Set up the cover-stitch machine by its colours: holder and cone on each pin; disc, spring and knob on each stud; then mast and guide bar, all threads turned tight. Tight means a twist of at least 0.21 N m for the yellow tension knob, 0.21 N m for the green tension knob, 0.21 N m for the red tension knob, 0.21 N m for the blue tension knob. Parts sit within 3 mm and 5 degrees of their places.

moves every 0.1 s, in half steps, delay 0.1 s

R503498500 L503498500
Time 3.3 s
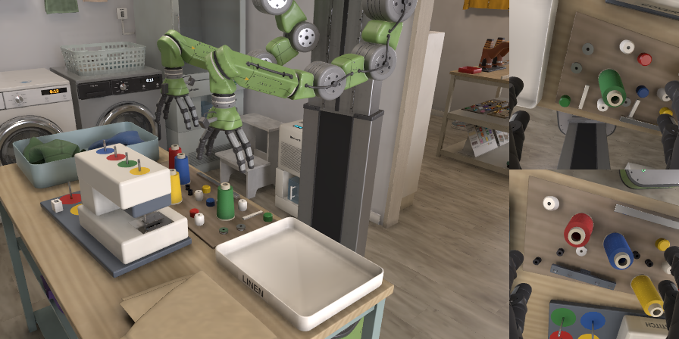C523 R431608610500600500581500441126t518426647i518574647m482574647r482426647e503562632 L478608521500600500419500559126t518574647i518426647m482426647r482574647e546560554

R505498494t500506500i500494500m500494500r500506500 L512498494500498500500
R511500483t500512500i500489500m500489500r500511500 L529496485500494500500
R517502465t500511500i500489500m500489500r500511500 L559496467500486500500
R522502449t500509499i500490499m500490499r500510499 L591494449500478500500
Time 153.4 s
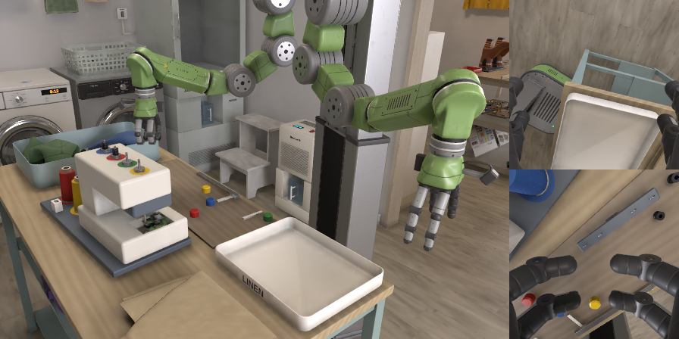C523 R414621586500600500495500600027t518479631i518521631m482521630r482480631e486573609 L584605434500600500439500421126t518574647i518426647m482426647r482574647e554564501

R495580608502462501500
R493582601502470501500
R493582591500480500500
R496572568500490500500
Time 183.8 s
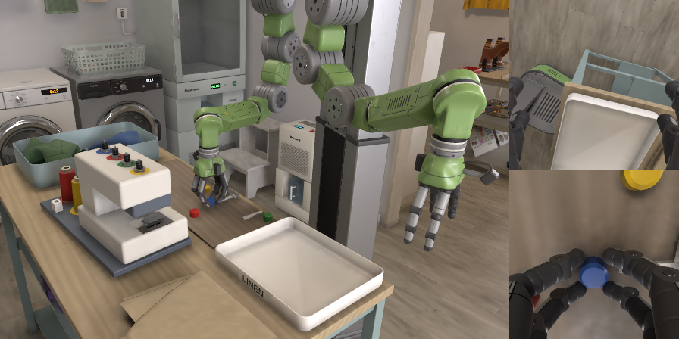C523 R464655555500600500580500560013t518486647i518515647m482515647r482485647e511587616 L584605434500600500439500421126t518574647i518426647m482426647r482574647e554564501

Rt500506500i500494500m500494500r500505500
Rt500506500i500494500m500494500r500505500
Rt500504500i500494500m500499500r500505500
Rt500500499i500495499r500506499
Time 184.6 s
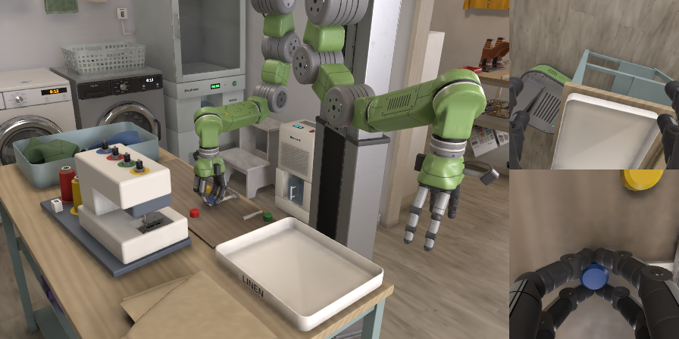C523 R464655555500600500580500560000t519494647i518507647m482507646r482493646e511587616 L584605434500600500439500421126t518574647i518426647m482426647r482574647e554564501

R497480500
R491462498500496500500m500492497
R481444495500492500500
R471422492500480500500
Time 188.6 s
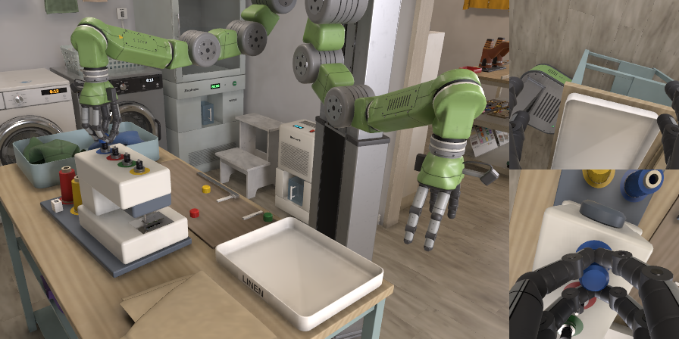C523 R398593522500600500562500579000t519495647i518506647m482504646r482495645e457542571 L584605434500600500439500421126t518574647i518426647m482426647r482574647e554564501

R500502503500618500500
R502502501500618500500
R500500503500618500500
R500500503498618499500
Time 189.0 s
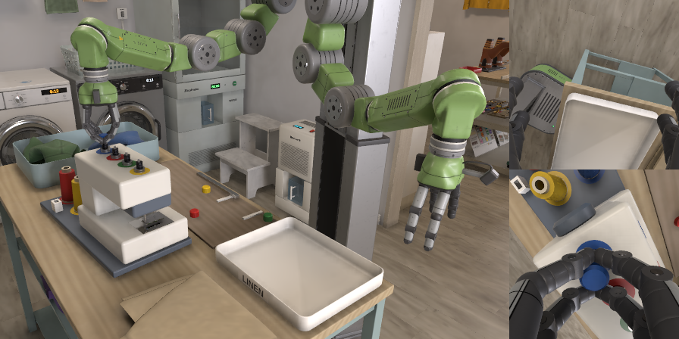C523 R398593522499600500600501501000t519495647i518507647m482504646r482496645e457545571 L584605434500600500439500421126t518574647i518426647m482426647r482574647e554564501

R500502503498618499500
R502500501500618500500
R502500501500618500500
R500502503500618500500
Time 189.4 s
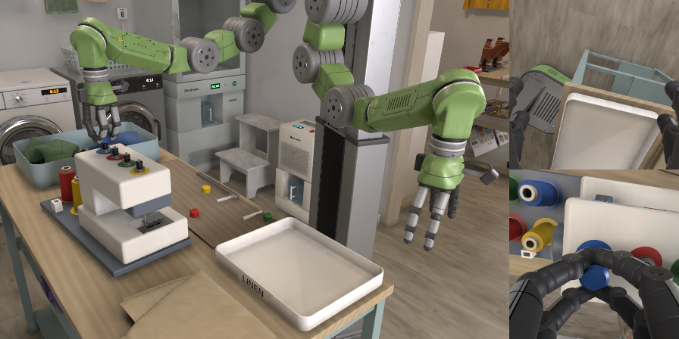C523 R398593522500600500564500423000t519495647i518506646m482504646r482496645e456547570 L584605434500600500439500421126t518574647i518426647m482426647r482574647e554564501

R500500503498618499500
R500500503500618500500
R500500503500618500500
R500500503500616500500
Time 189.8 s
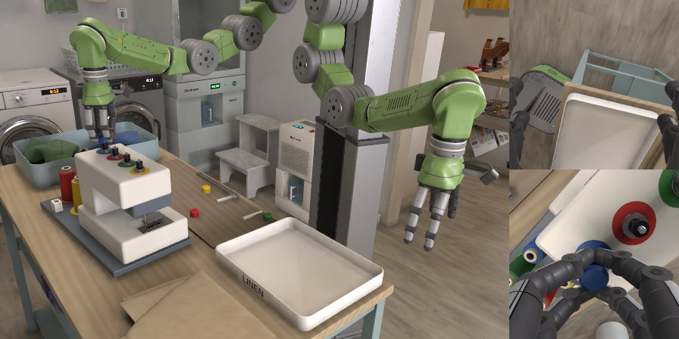C523 R398593522500600500491500400000t519495647i518506646m482504646r482496645e456547570 L584605434500600500439500421126t518574647i518426647m482426647r482574647e554564501

R500500503500616500500
R500500503499618502500
R500500503499618502500
R500502503500616500500
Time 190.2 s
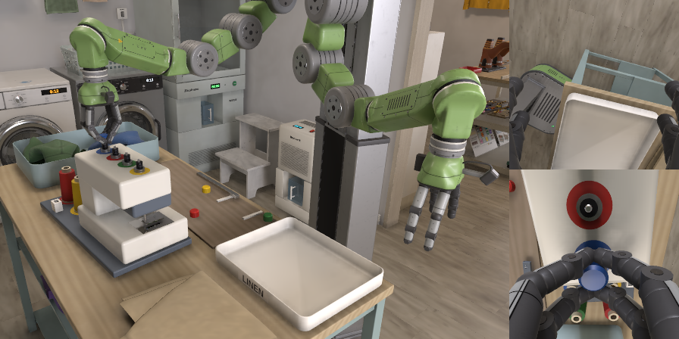C523 R398593522500600500412500453000t519495647i518506646m482504646r482496645e456549570 L584605434500600500439500421126t518574647i518426647m482426647r482574647e554564501

R500500503500602500500
R500500503500582500500
R500500503500548500500
hold
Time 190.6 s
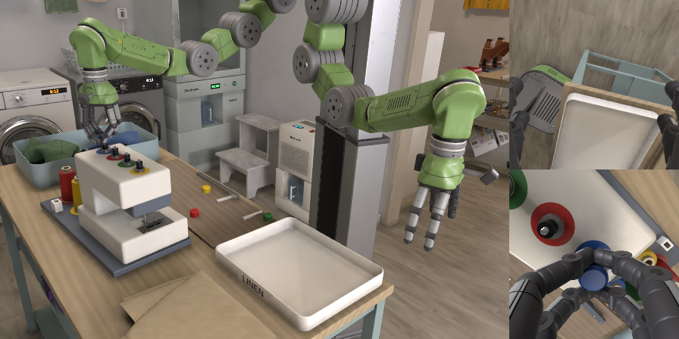C523 R398593522500600500401500511000t519495647i518506646m482504645r482496645e456549570 L584605434500600500439500421126t518574647i518426647m482426647r482574647e554564501

R500500503499502502500
hold
R500500503500500500500
hold
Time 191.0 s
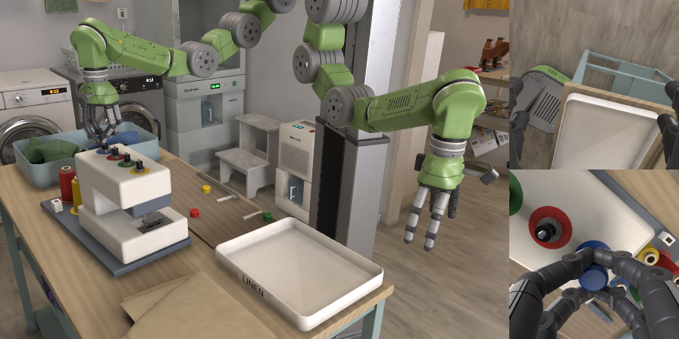C523 R398593522500600500401500513000t519495647i518506646m482504645r482496645e456549570 L584605434500600500439500421126t518574647i518426647m482426647r482574647e554564501

hold
R500498503t499503498i500495498m500499499r500501499
R502494501t499496499i500503499m500506500r500495500
R502494501t499491500i500508500m500511501r500490501
R502492501500492500500i500509500m500511501r500490501
R503494502500458500500t500493500i500507501m500508501r500491501
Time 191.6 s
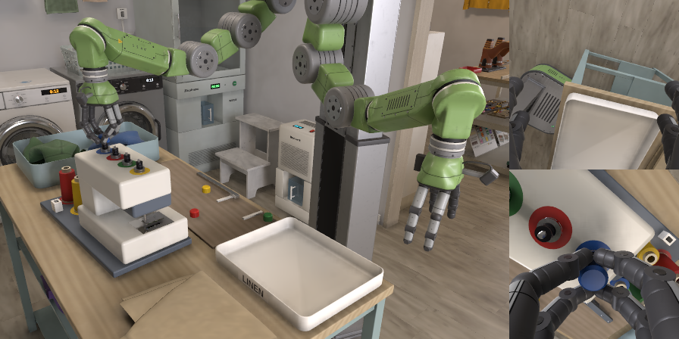C523 R398593522500600500401500513003t518490646i518509646m482509646r482491646e456549570 L583605434500600500439500421126t518574647i518426647m482426647r482574647e554564501

R503500502500420500500t500498500i500503501m500503501r500495501
R502500504500396500500r500499500
R502500504500386500500r500501500
R502500504500382500500m500499500r500502500
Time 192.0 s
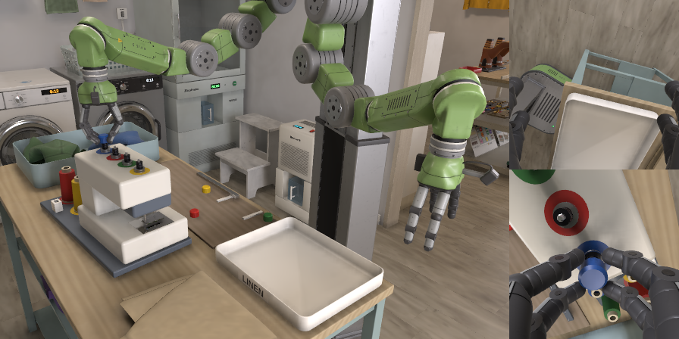C523 R398593522500600500408500462015t518484647i518516647m482516647r482483647e456548570 L584605434500600500439500421126t518574647i518426647m482426647r482574647e554564501

R500498503500382500500
R500498503500382500500
R502498504500382500500
R502498504500382500500
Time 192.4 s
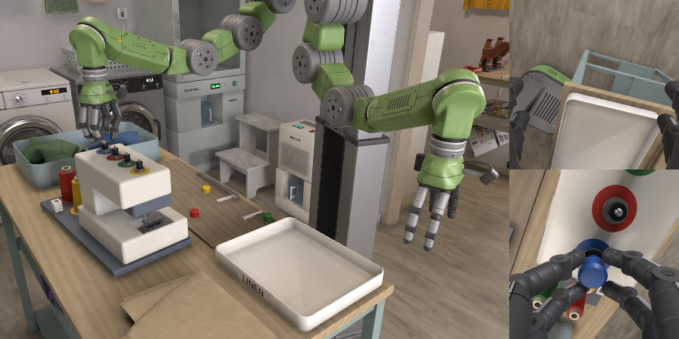C523 R398593522500600500483500402015t518485647i518515647m482515647r482485647e456547570 L584605434500600500439500421126t518574647i518426647m482426647r482574647e554564501

R503498502500384500500
R503500502500384500500
R500498503500382500500
R502498504500382500500
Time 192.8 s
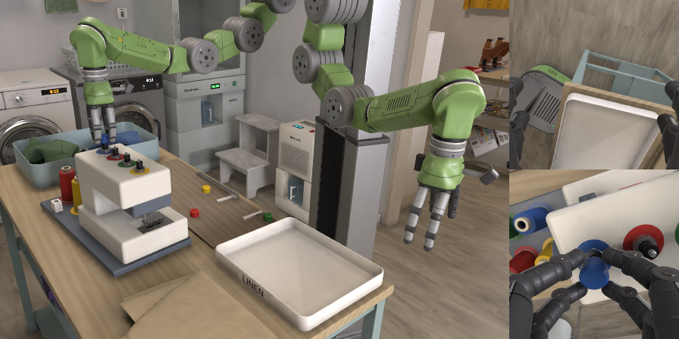C523 R398593522500600500565500424015t518485647i518515647m482515647r482485647e456546571 L584605434500600500439500421126t518574647i518426647m482426647r482574647e554564501

R503498502500382500500
R503498502500382500500
R502498504500382500500
R502500504500382500500
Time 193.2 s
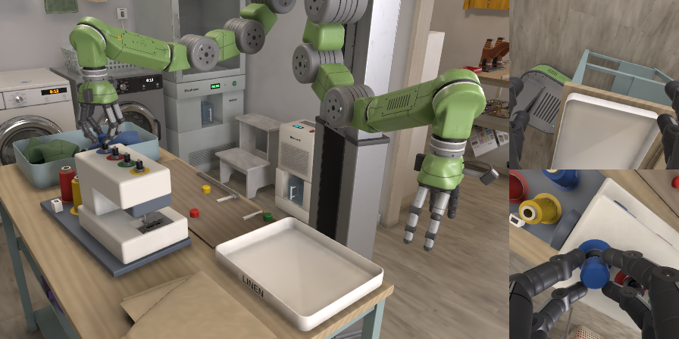C523 R398593522500600500600500503015t518485647i518515647m482515647r482485647e457543571 L584605434500600500439500421126t518574647i518426647m482426647r482574647e554564501

R500498503500382500500
R502498501500382500500
R503498502499384502500
R502498504499382502500
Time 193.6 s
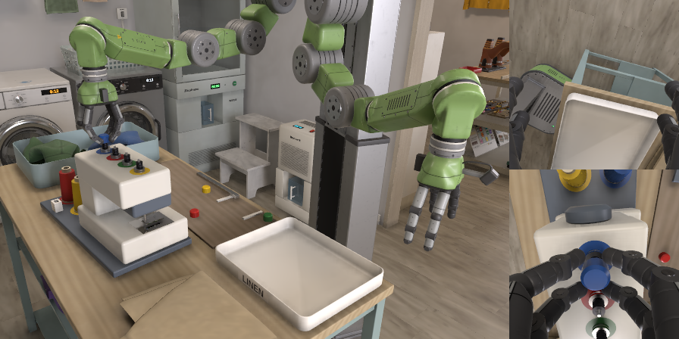C523 R398593522500600500560500580015t518485647i518515647m482515647r482485647e457541571 L584605434500600500439500421126t518574647i518426647m482426647r482574647e554564501

R502498504500382500500
R502498504500384500500
R502498504500382500500
R500498503500382500500
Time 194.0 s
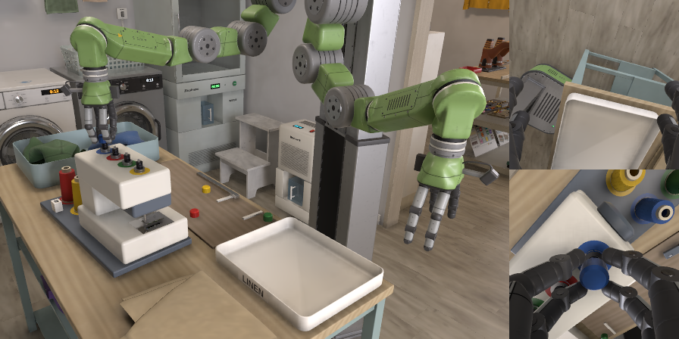C523 R398593522500600500476500597015t518485647i518515647m482515647r482485647e458537572 L584605434500600500439500421126t518574647i518426647m482426647r482574647e554564501

R500498503500384500500
R502498504500390500500
R502498504498404499500
R500498503498442499500
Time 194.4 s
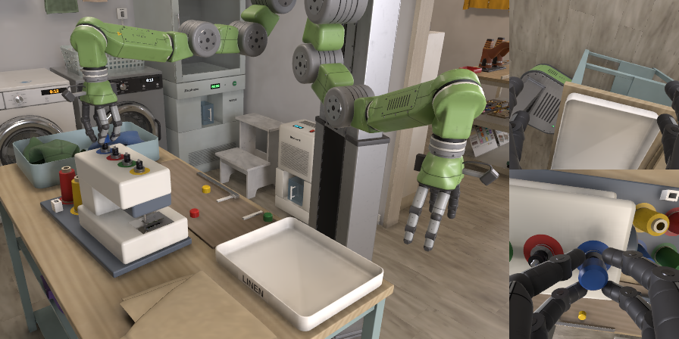C523 R398593522500600500416500554015t518485647i518515647m482515647r482485647e458534572 L584605434500600500439500421126t518574647i518426647m482426647r482574647e554564501

R502498501500480500500
hold
hold
R502498504
